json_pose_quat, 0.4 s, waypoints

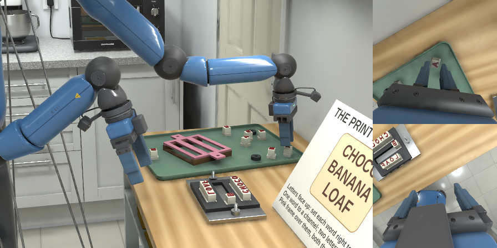R 404 -158 149, 34 6 -94, 17 -99 0, 94. L 649 402 54, 9 5 -99, -9 -99 -6, 28. Base. Camera 866 -1338 661, -28 91 -31, 96 29 0
{"right": {"position": [0.404, -0.158, 0.149], "rotation": [0.014, -0.981, -0.085, -0.173], "gripper": 0.094}, "left": {"position": [0.649, 0.402, 0.054], "rotation": [0.028, -0.998, 0.045, -0.044], "gripper": 0.028}, "base": [0.000, 0.000, 0.000]}

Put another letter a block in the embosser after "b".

{"left": {"position": [0.649, 0.403, 0.032], "rotation": [0.029, -0.998, 0.047, -0.043]}}
